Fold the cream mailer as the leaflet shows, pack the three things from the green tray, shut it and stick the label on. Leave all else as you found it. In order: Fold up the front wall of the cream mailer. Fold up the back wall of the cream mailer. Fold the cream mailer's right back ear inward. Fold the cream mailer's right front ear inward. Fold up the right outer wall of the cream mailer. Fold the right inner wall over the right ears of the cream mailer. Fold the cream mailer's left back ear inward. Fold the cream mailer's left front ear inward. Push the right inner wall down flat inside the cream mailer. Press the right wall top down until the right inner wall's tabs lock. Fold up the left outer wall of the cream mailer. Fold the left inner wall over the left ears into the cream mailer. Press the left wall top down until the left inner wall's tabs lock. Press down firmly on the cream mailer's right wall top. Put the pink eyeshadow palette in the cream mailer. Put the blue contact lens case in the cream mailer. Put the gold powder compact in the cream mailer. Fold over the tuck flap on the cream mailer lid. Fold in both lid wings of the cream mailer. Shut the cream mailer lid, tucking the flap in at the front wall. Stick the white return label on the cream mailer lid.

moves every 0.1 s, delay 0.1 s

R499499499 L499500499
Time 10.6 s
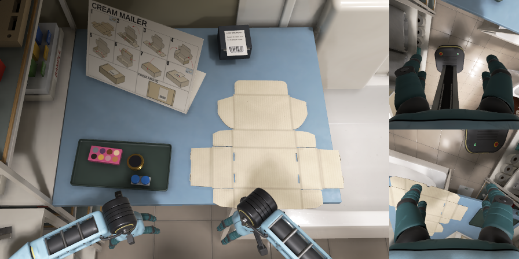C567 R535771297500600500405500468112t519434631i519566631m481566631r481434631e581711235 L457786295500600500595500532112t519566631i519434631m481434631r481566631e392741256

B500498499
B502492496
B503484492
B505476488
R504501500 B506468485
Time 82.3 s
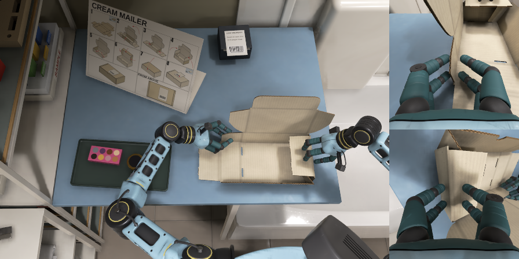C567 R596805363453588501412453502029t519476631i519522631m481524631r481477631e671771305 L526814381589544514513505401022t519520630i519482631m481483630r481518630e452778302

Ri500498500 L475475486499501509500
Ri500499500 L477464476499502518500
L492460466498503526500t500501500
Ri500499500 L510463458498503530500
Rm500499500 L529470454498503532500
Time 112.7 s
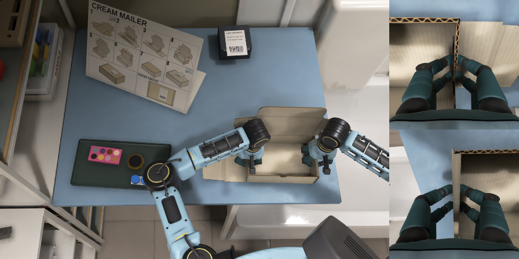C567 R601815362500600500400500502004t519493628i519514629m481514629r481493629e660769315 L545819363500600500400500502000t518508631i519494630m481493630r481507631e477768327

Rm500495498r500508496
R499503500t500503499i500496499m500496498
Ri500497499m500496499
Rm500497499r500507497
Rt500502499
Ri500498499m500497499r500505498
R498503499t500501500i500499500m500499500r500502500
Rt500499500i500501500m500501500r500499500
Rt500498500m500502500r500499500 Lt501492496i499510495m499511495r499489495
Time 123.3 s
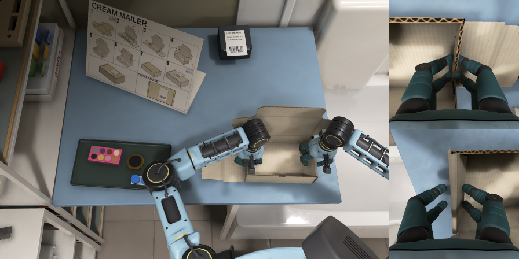C567 R599813362493600500400493502027t519479631i519522631m481522631r481478631e662767314 L545819363500600500400500502000t519507630i519493630m481493630r481507630e477768327

R500502499500500496500t500505500r500505500
R500502499500500496500t500505500r500505500
R500501499500500496500t500505500m500499500r500505500
R501500500500500497500t500505500m500499500r500505500
R501500500500500497500t500501500r500505500
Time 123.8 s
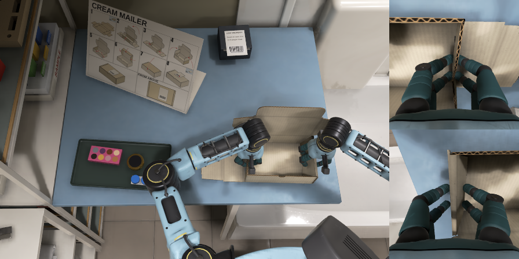C567 R599814362497600500400497502020t519486631i519523631m481523631r481485631e661767315 L545819363500600500400500502000t519507630i519493630m481493630r481507630e477768327

Rr500505500
R500501499r500506500
Rt500506498i500492498m500491498r500508497
Rt500515493i500479492m500478492r500520489
Rt500521488i500468485m500467484r500530480
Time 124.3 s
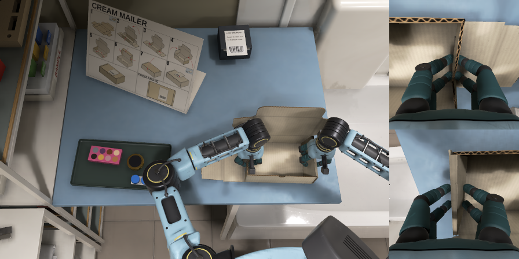C567 R600814362500600500400500502018t519489631i519523631m481523631r481490632e660767316 L545819363500600500400500502000t519507630i519493630m481493630r481507630e477768327

Rt500520489i500472486m500471485r500530479
Rt500516491i500476488r500527482
Rm500475487r500526482
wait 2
R498501500
R498503500
R498504500
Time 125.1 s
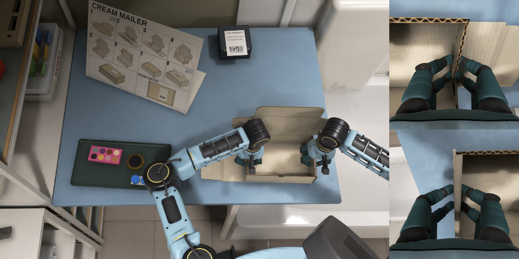C567 R600814362500600500400500503003t519495628i519514628m481514629r481495629e660767316 L545819363500600500400500502000t519507630i519493630m481493630r481507630e477768327

R498505499
R498506499
R498507499
hold
R498507500
Ri500475487m500474486
hold
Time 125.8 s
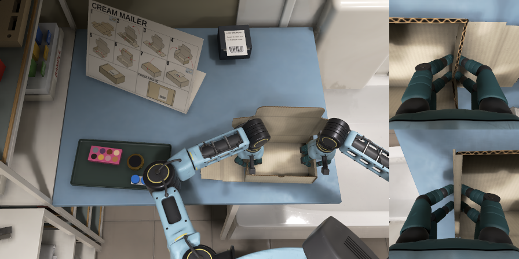C567 R600815362499600500400499503003t519495628i519514628m481514629r481495629e660767316 L545819363500600500400500501000t519507630i519493630m481493630r481507630e477768327

hold
R497507500499500494500
R496507500499500488500
R496507500499500484500
R496507500499500483500e479492515
R497507500500500488500e484491512
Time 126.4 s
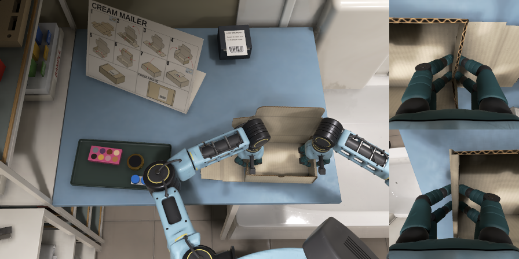C567 R600815362510599500401510503003t519494628i519513628m481514628r481495629e656767319 L545819363500600500400500501000t519507630i519493630m481493630r481507630e477768327

Re492495506
hold
hold
R500507499499500503500t500514493i500483492m500482491r500522487
R500507499500500507500t500505498i500494498m500494498r500508497
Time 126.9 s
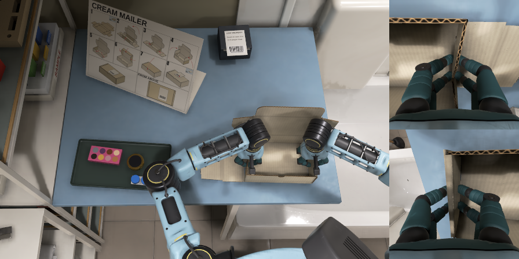C567 R599815362520598500402520503003t519493629i519512627m481513628r481494629e653764321 L545819363500600500400500501000t519507630i519493630m481493630r481507630e477768327

R500506499500500510500t500499500i500501500m500501500r500499500
R501505499500500511500t500497500i500503500m500503500r500497500
R501503500500500511500t500496500i500505501m500505501r500496500
R500499500501500511500t500487501i500512502m500512502r500486500
R499497500t500486501i500515503m500515503r500485501
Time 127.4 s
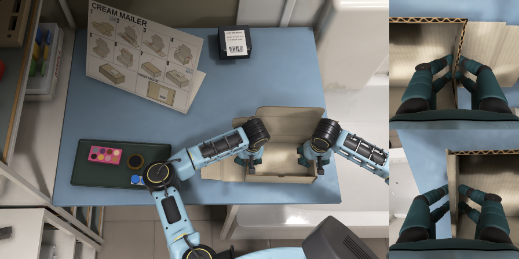C567 R599816362507600499400507502010t519489629i519515628m481516628r481490630e658766318 L545819363500600500400500502000t519507630i519493630m481493630r481507630e477768327

R499498499500500504500t500491501i500516503m500515502r500490501
Ri500513503m500512502
Ri500503501m500508501
Ri500497500
Rm500497500
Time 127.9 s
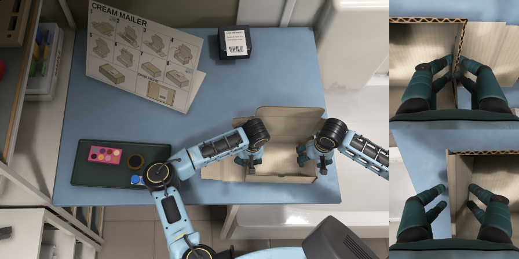C567 R599815362500600500400500502041t519477631i519534632m481534631r481477631e660766316 L545819363500600500400500502000t519507630i519493630m481493630r481507630e477768327

Ri500495499m500491500
Ri500495499m500488499
Ri500495499
Ri500498500m500492499
Ri500499500m500492499
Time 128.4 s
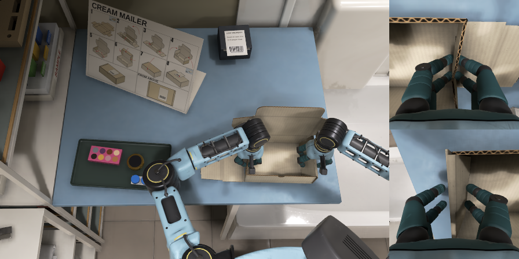C567 R599815362500600500400500502035t519477631i519528631m481528631r481477631e660766316 L545819363500600500400500502000t519507630i519493630m481493630r481507630e477768327

Ri500496500
Ri500495500m500493499
hold
Rm500494499
hold
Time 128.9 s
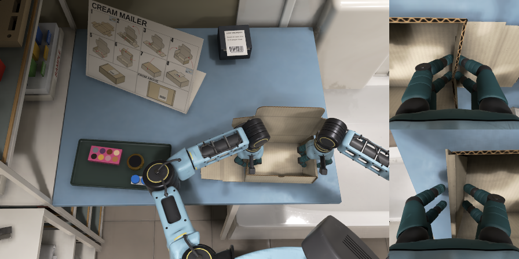C567 R599815362500600500400500502031t519477631i519524631m481523631r481477631e660766316 L545819363500600500400500502000t519507630i519493630m481493630r481507630e477768327

hold
hold
R500496500t500504500i500496500m500498500r500505500
R500492500m500499500
R500488499t500504500i500496500m500500499r500505500
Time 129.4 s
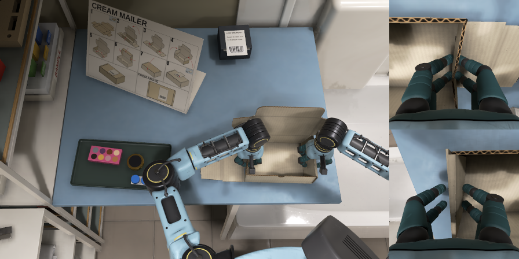C567 R599815362500600500400500502027t519479631i519522631m481522631r481479631e660766316 L545819363500600500400500502000t519507630i519493630m481493630r481507630e477768327

R500488499t500504500i500501500m500500499r500505500
R500488499t500504500m500501500r500505500
R500490499t500504500r500505500
R500492500t500504500r500505500
R500494500t500504500r500505500
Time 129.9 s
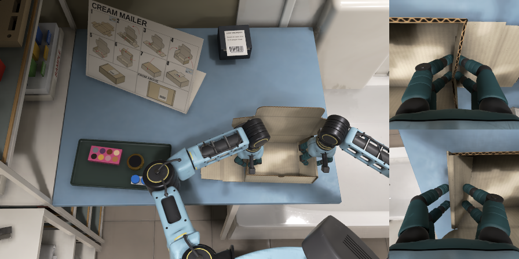C567 R599810362500600500400500502022t519485631i519523631m481524631r481486631e660764317 L545819363500600500400500502000t519507630i519493630m481493630r481507630e477768327

Rt500504500r500500499
Rt500503499i500492498m500492498r500508497
Rt500511494i500478492m500478492r500520490
Rt500519490i500468485m500467485r500531482
Rt500519489i500471485m500471485r500531480
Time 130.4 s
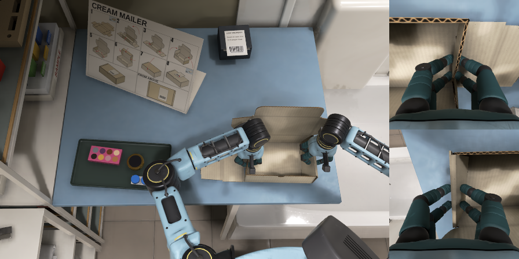C567 R599809362500600500400500503007t519491629i519514629m481515629r481492629e660764317 L545819363500600500400500502000t519507630i519493630m481493630r481507630e477768327

R498500499t500514492i500478489m500478489r500526483
hold
hold
R498504499500500497500i500478488
R497507499500500494500
R496509500500500490500
